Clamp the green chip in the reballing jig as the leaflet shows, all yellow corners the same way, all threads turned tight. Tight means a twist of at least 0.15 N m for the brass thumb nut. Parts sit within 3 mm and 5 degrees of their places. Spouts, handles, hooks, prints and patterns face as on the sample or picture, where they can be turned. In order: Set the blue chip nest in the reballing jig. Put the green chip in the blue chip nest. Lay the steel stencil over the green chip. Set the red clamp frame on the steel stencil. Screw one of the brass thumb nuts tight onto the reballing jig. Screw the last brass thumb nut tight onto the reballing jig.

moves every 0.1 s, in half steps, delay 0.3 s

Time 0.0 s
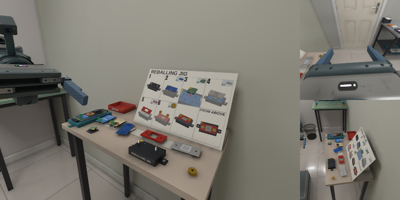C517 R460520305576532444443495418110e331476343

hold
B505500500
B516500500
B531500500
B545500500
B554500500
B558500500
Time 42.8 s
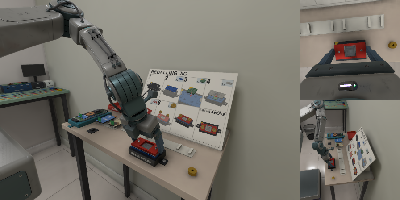C517 R498572359523591533581500442099e430470387

hold
hold
hold
hold
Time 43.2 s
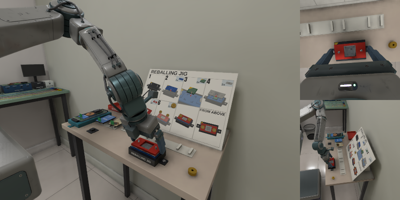C517 R498572359523591533581501441110e430470387

R500486500
R500470500500498500500e487482498
R503458497497492499500
R506458494492484496460
R517470488487464492460
R527488481479444488460e518518503
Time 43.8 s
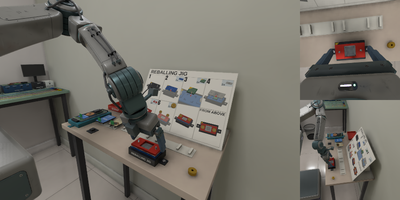C517 R498569358523591533581501441110e429468387

R538498473472426486462e528538508
R543500472470412484500e535540506
R545500469470406486500e544536499
R546500466471404488500e545534496
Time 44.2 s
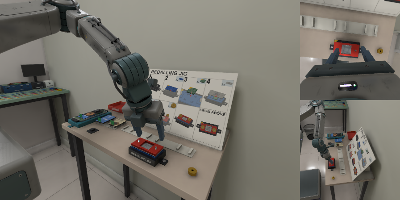C517 R502563356521593530593491464068e429467386

R546500466474402490500e544532494
R545500469475402493500e547530489
R545500469475402495500e544528488
R544500467478402497500e545520484
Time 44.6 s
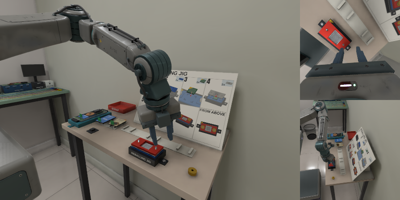C517 R511563350514597520592480533039e437475387

R544500467481400500500e546518481
R543500470482404504500e546518479
R538504473487416504500e540516481
R529510480490432503500e532514483
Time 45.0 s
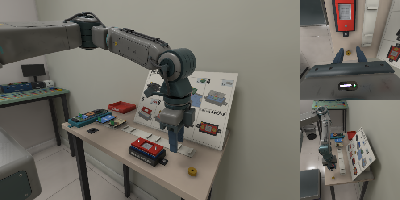C517 R521563343507599510545487589039e447480384

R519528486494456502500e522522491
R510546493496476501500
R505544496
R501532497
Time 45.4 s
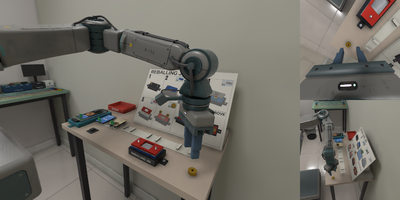C517 R529564337501600503484498599039e456484380

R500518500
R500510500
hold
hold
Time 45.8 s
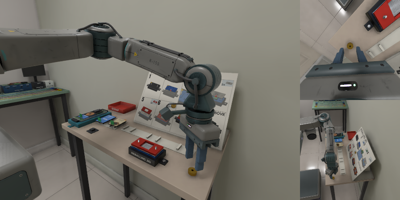C517 R530572336500600501474499596039e459488379

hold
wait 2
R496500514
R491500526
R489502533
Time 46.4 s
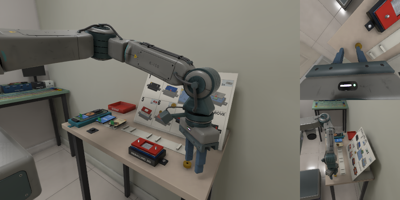C517 R530574336500600501474499597039e459489379

R491504530e478508516
R494504521
R495504510
hold
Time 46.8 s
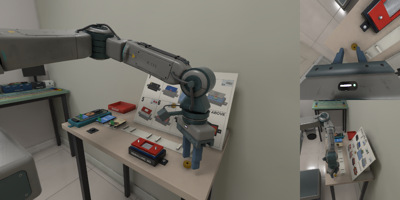C517 R529574340500600501474499597039e456489381

hold
R501500502
hold
R500500500
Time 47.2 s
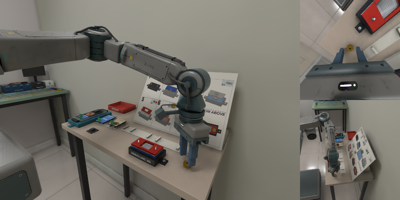C517 R528575343500600501474499597039e454490382

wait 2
R502508499
R503516501
R503520501
R503518501
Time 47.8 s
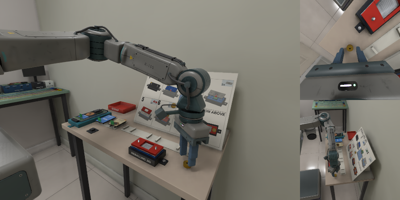C517 R528575343500600501474499597039e454490382

R502514499
R499512498
R499508498
R500504500
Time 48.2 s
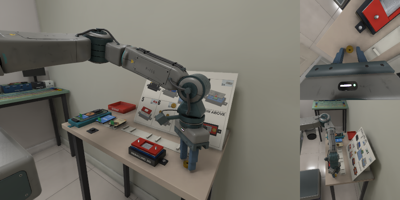C517 R528579344500600501474499597039e455492382

hold
hold
R500500500498500501477
hold
hold
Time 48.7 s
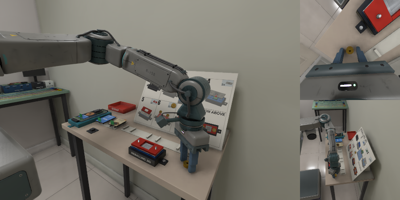C517 R528580344500600501474499597039e456493382

hold
hold
R500500500500500500492
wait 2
R500486500
R498470501e494486502
R498444501502498499500e492470501
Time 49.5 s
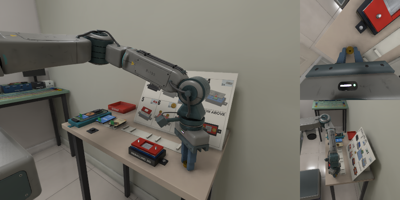C517 R528580344500600500474500597023e455493382

R498428501500492500500e489458499
R496432501500478500500e487460500
R492450502500460500500e484470503
R485474507500436500500e484476503
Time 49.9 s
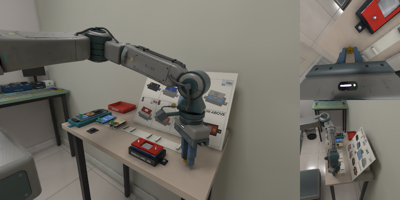C517 R528574344500600500473500596023e454489382

R482492508500416500500e484478503
R478500509500406500500e484480503
R478500509500402500500e482478504
R478500509498400501500e482478504
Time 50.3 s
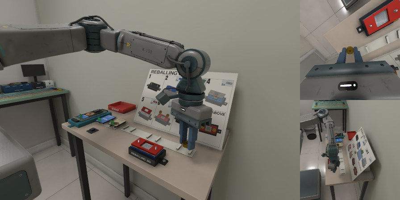C517 R526563344500600501446500584023e451482382

R478500509498398501500e484476501
R477500507500398500500e483474499
R477500507500398500500e483474499
R478498509500398500500e483474499
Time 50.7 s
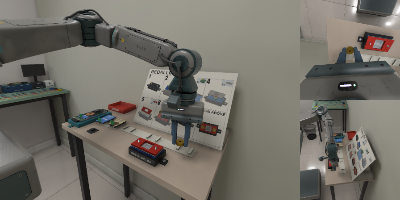C517 R522563346500600500404500528023e447477383

R478498509500402500500e483476499
R483500505500424500500
R489502504501448502500e500464485
R490504501499462503500e522406443
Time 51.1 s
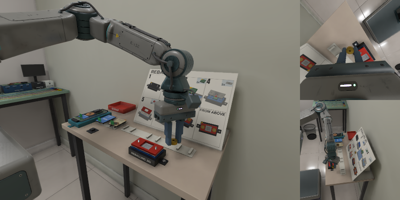C517 R517563348500600500411501455023e444472383

R490502501501464502500e538368402
R493496504502460499500e543378390
R489496506500452500500e545400383
R486498509500440500500e547418376
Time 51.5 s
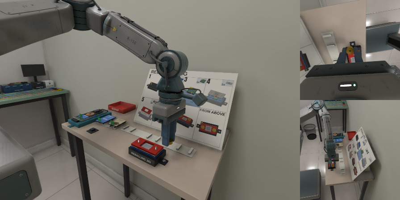C517 R514564349499600500439499421023e444461378

R486498509502432499500e545438379
R482498510502420499500e546456380
R478500511501410502500e545472383
R478500511501408502500e543486392
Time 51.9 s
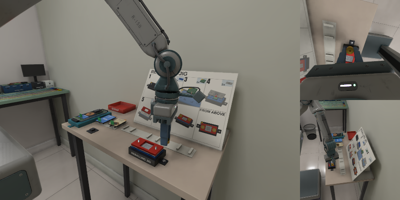C517 R511563350500600500471500404023e454439353

R480500510503412501500e542496401
R484502509502430499500e536504421
R487508506502452499500e529512447
R493516504500472500500e524516471
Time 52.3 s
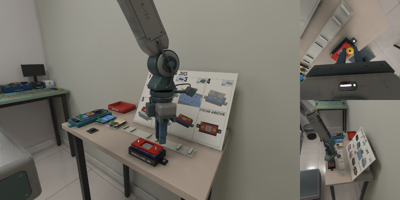C517 R508563351500600500533500405023e464432329

R496522501e520516490
R498520501e516514497
R498512501e511510494
R500504500e505504496
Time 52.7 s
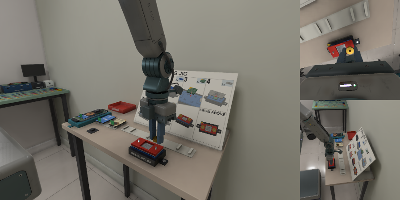C517 R505565353500600500566500425023e470434317

R499502498500498500500e502502499
R500500500
hold
hold
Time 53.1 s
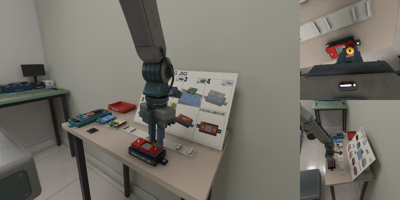C517 R505568353500600500567500425023e472436316

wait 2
R499502496
R500504494500502500500
R500504494e507504489
R499504496e508506487
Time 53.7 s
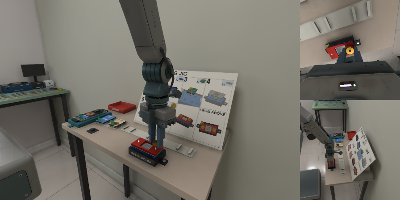C517 R505568353500600500567500426023e473436316

Re507506489
R498502501
R498502501e506504492
R500504500e507506489
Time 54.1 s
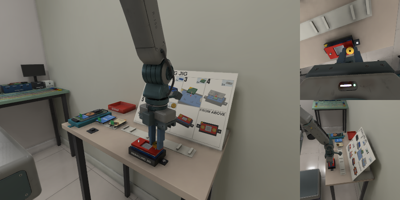C517 R505569352500600500567500425023e474437314

R500504500e507508489
Re506506492
hold
hold
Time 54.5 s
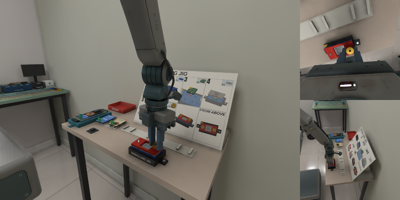C517 R505569352500600500567500425023e475438312

hold
R500502500500546500500
R500502500500592500500
R500502500498610501500
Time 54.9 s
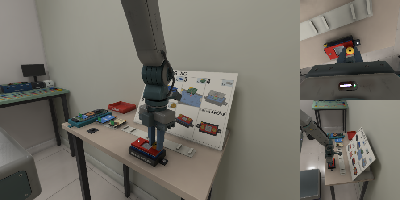C517 R505569352500600500567500425023e475438311

R500502500500612500500
R500502500500614500500
R500502500498612501500
R500502500498612501500
